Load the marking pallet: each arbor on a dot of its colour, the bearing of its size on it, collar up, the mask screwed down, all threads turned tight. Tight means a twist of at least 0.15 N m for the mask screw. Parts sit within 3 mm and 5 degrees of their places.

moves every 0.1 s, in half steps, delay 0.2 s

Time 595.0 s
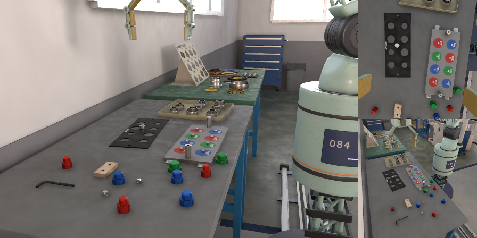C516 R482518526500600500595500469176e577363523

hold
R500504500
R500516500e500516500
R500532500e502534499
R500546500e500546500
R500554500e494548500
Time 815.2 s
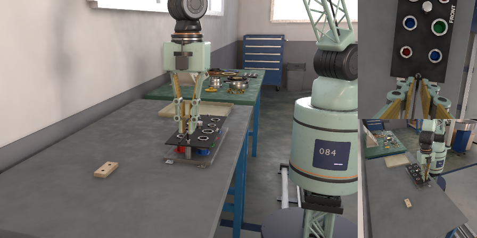C516 R503576483499600497596500471016e573405525

R528496444504552499500
R526506451504548499500
R516520470502530499500
R505532490
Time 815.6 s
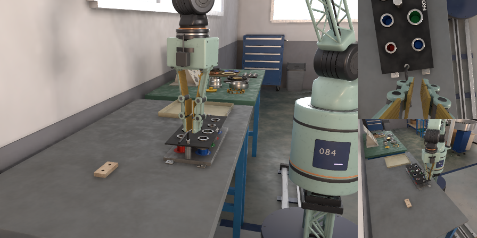C516 R508573474499600500583501444016e577405521

R500534500
R500526500
R500514500
hold
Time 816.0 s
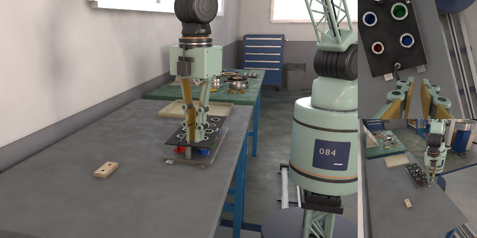C516 R509579472500600501578500437016e575407517

hold
hold
R473500502500500500484
R444500506
R421502528
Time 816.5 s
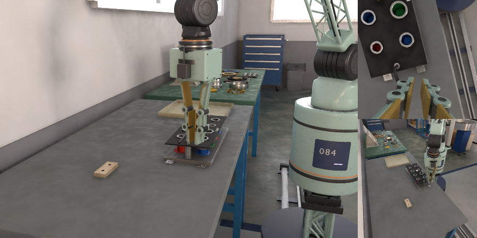C516 R509580472500600500578500437016e574408517

R421502555
R441502585
R475500600
R524498598
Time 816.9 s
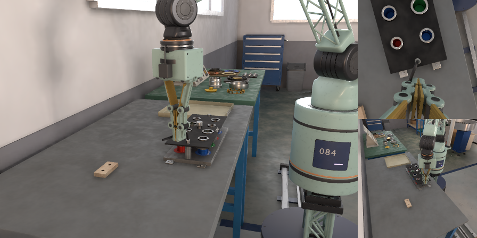C516 R495580477501600501578499438000e566412519

R562498581
R592500542
R603500504
R593500455
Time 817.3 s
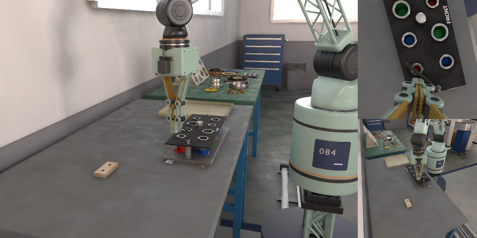C516 R497581496500600499578499437000e568407531

R567500421
R525500400
R482502399
R439502420
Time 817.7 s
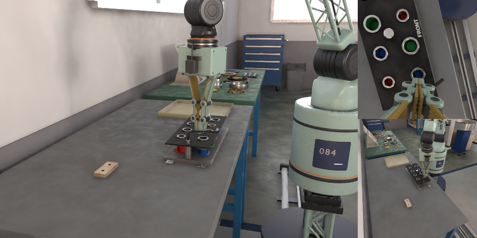C516 R515580490498600500578501437000e578402527

R412502449
R400500497
R408502537
R435500577
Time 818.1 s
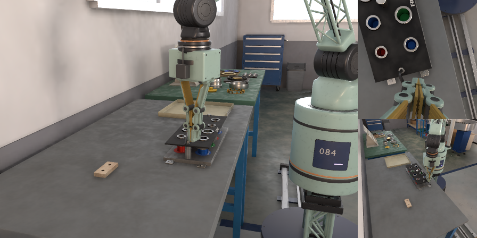C516 R505580474500600502578501437000e572409517

R472502596
R521498598
R559498584
R589500545
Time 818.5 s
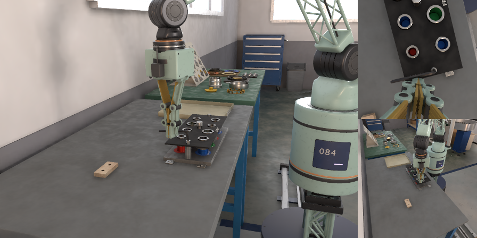C516 R492581487502600500578499438000e564412525

R603500506
R593500457
R570498424
R525502400
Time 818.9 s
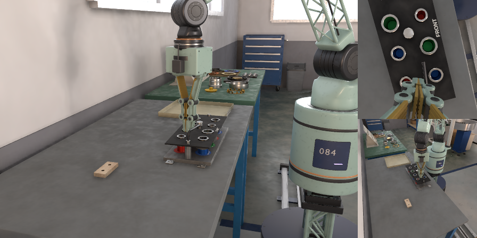C516 R508581498499600499578500437000e573403531

R484502398
R440502417
R412502449
R400502494
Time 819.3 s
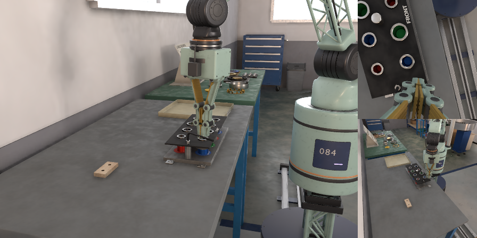C516 R514581480499600501578502437000e577405521

R404502535
R433500576
R467502597
R518500598
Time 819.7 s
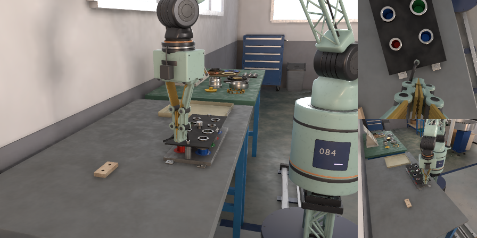C516 R496581477501600501578500438000e566412519

R556498584
R590498546
R604498508
R594500459
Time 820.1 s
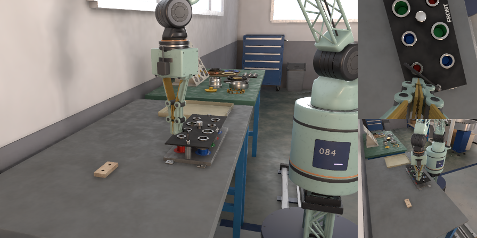C516 R497581496501600499578499437000e567408530

R568500426
R526502401
R486502398
R442502418
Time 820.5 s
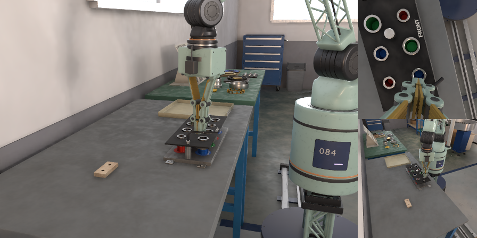C516 R515581491498600500578501437000e578402527

R413502448
R398502492
R405502534
R432500574
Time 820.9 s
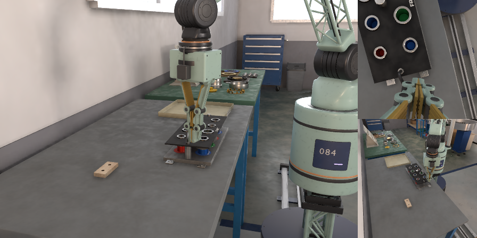C516 R506581474500600502578501437000e572409517

R466502595
R515500598
R556498584
R590498549
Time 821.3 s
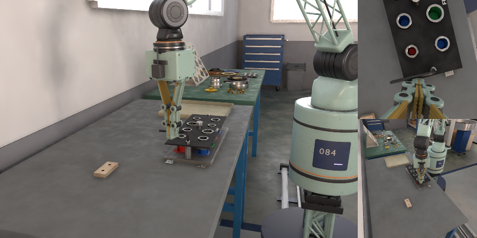C516 R492582487502600500578499438000e563412524

R601500510
R594500462
R571500426
R531500405
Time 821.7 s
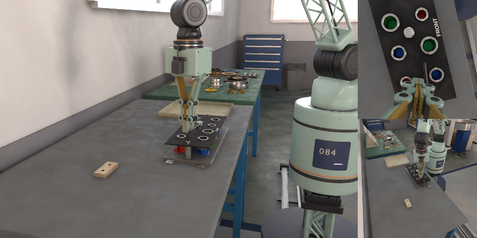C516 R507582498499600499578500437000e573404531

R496502400
R468502422
R463502448
R473502475
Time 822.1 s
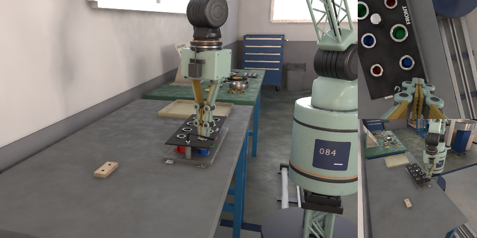C516 R515581481499600501578502437000e577405521

hold
hold
hold
hold
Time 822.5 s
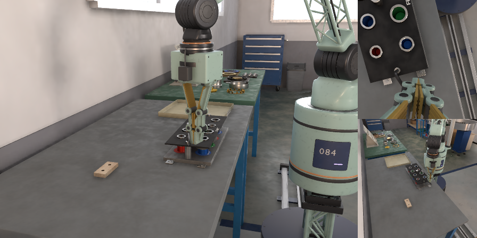C516 R510582474501600501578500437000e574408517

hold
hold
hold
hold
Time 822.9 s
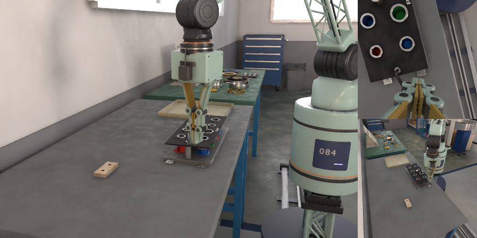C516 R510582474500600500578500437000e574408517

hold
hold
hold
hold
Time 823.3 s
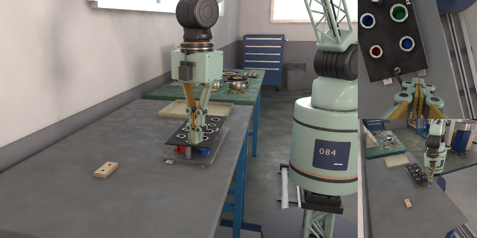C516 R510582474500600500578500437000e574408517

hold
hold
hold
hold
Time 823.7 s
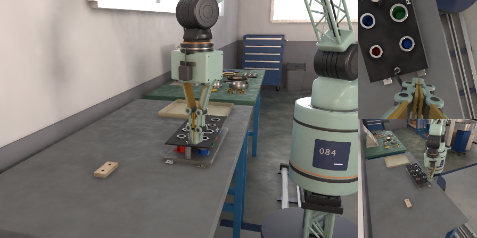C516 R510582474500600500578500437000e574408517

R489500496
R479500494
R474500494500508500500
R475500495500516500500
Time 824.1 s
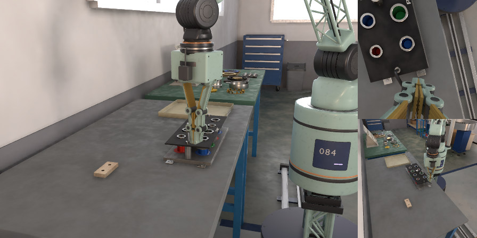C516 R509582474500600500578500437000e574408517

R476500497498528501500
R477500498498536501500
R479498503500540500500
R480500504500540500500
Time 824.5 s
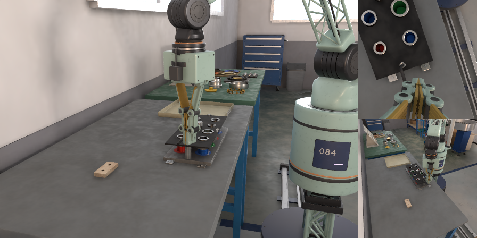C516 R504582473500600500571500429000e571410517

R478500505500542503500
R480502507500540503500
R481502508500536503500
R484502509500528500500
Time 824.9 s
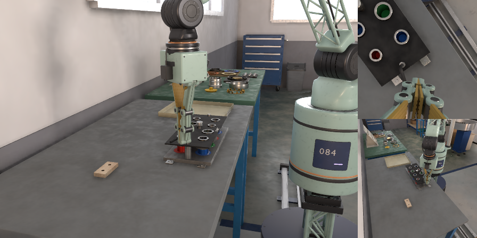C516 R501581473501600500547500412000e568411517

R490502506500516500500
R493502504
R497502503500500503500
hold
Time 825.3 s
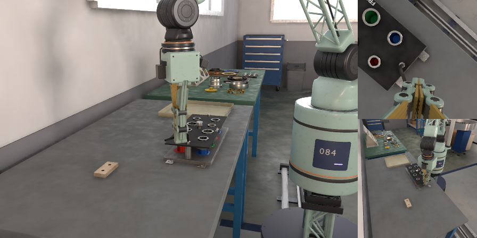C516 R498581474501600500528500404000e567412517

hold
R500500500
R503496495
R503476495
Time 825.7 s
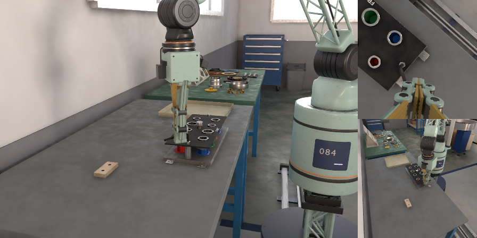C516 R498581474500600500528500404000e567412518

R502458499
R501458502499498496500
R498476501497494487500
R495488507492486475500
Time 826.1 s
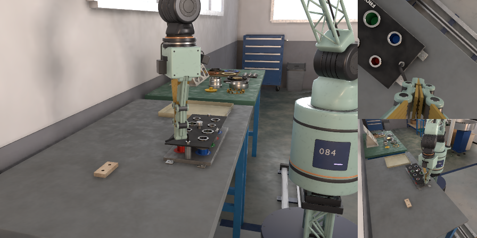C516 R499577473500600500528500404000e570410519

R492494512484480466500
R484496519475478461500
R483500520469480461500
R481502521465482462500
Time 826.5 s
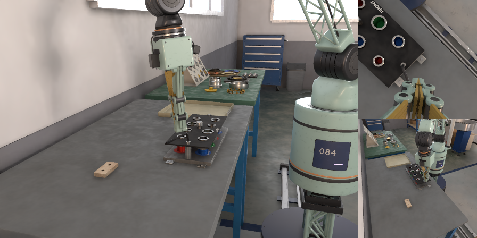C516 R498573474514599495536490407000e564412522

R483506520462482464500
R481510521458484470500
R484512519455486473500
R487514516454490474500
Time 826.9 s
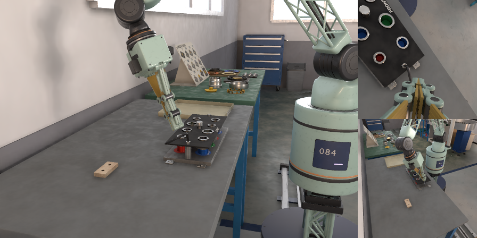C516 R494573478540589477542460418000e546423530

R488520513452490475500
R491520511452492478500
R492522509455496481500
R497520505464498486500
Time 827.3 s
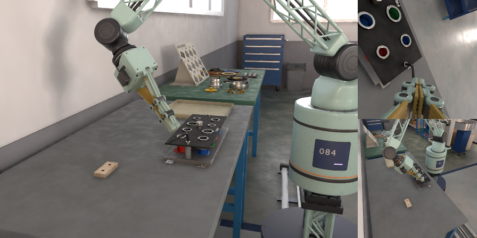C516 R492575482557570457539431439000e530438539

R498518504475500490500
R500512500486500493500
hold
hold
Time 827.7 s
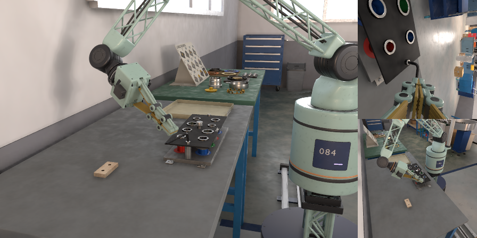C516 R491579483564552444533415460000e518451546

hold
R500500500500500500519
hold
hold
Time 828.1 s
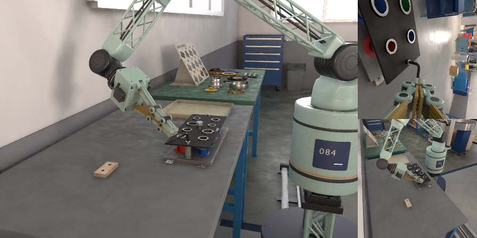C516 R490580483565550442532413462000e517453546

hold
R502502499
R508506493500498500500
R515510487500494500500
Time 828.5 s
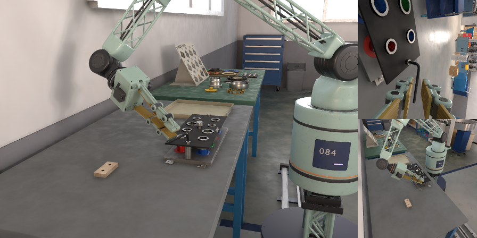C516 R491580483565549442532413462019e517453546

R518514484
R517512486
R509506492
hold
